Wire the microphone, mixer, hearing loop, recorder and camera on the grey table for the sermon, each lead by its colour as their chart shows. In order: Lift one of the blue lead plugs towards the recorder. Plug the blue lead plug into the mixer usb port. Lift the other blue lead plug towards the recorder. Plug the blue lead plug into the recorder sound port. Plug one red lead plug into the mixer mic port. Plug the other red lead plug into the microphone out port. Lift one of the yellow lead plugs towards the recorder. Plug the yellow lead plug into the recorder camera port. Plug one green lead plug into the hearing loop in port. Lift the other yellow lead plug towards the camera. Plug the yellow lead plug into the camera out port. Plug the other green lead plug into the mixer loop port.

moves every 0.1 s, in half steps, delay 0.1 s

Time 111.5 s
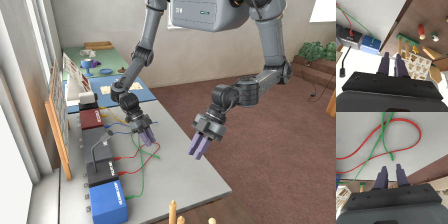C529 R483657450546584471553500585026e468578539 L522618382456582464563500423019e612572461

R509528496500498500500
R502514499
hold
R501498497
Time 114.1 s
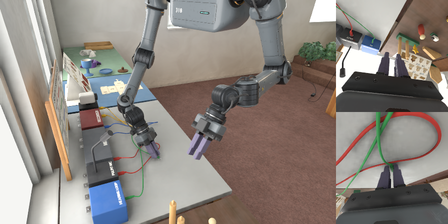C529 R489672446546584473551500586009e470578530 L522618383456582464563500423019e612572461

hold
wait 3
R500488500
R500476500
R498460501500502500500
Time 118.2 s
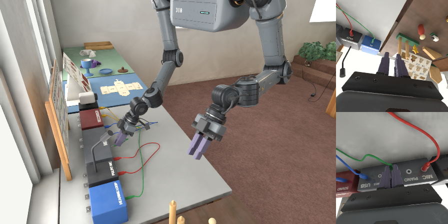C529 R441662454451585480538500408008e507579534 L522618383456582464563500423019e612571461

R491500497
R491500497
R490498495
R490498495
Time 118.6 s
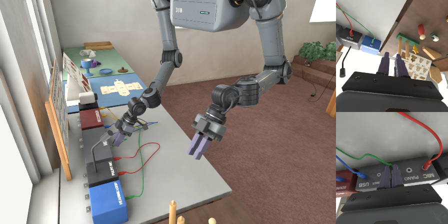C529 R439662454451585480538500408008e506579533 L522618383456582464563500423019e612571461

R487496494500502500500
R484496494
R483494492
R483494492
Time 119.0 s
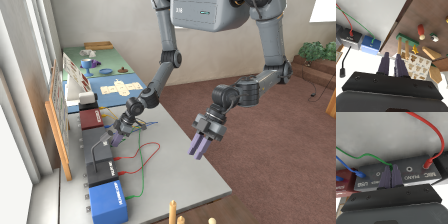C529 R438662453452586481538500407008e505579532 L522618383456582464563500423019e612571461

R479492490
R476492489
R473492489
R473492489
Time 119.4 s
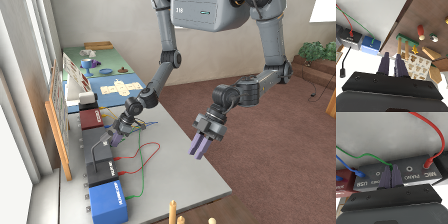C529 R437662453453586481538500407008e504579531 L522618383456582464563500423019e612571461

hold
hold
hold
hold
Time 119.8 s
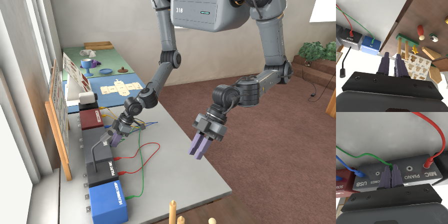C529 R436662453453586481538500407008e504580531 L522618383456582464563500423019e612572461

R480490491
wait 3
R490494495
R496498498496500505514
R499498498
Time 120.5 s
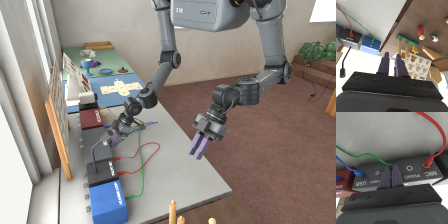C529 R436662452453586481538500407008e504580531 L522618383456582464563500423019e612572461

hold
hold
hold
hold
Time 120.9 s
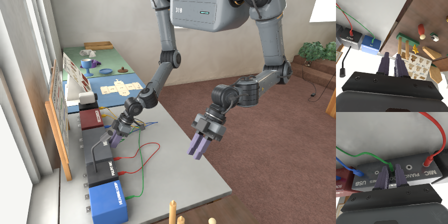C529 R436662452451585480538500407022e504579531 L521618382456582464563500423019e612571461

hold
R504492502 L500500500500500500540
R509482503 L500500500500500500540
R519470507 L500500500500500500540
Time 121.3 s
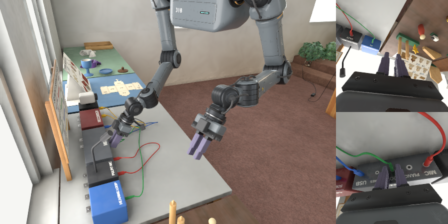C529 R436662452451585480538500407022e505579532 L522618383456582464563500423019e612571461

R527458511500500500538 L500500500500500500540
R541444519 L500500500500500500528
R556436523
R568436527
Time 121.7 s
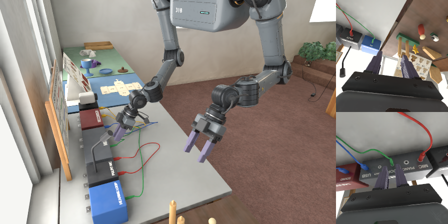C529 R442652455451585479538499408022e510578537 L521618382456582464563500423059e612572461

R573438531
R569446529
R559456524
R543468518
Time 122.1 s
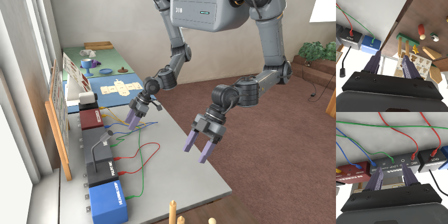C529 R457638461452585479538499408060e520575545 L522618383456582464563500423059e612572461

R527480511
R513490506
hold
hold
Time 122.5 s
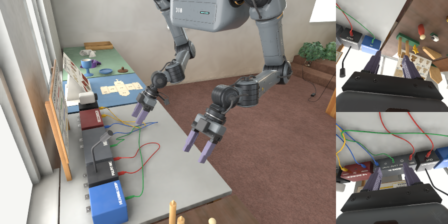C529 R464633464451585480538499407060e525572548 L521618383456582464563500423059e612572461

hold
hold
hold
hold
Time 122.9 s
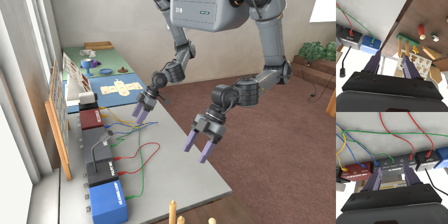C529 R464633464451585480538500407060e525572548 L521618382456582464563500423059e612572461

hold
hold
hold
hold
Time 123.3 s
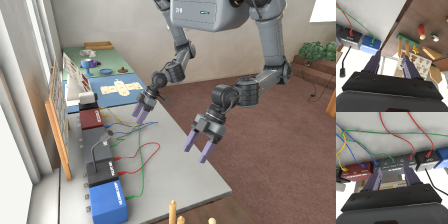C529 R464633464451585480538500407060e525572548 L521618382456582464563500423059e612572461

done
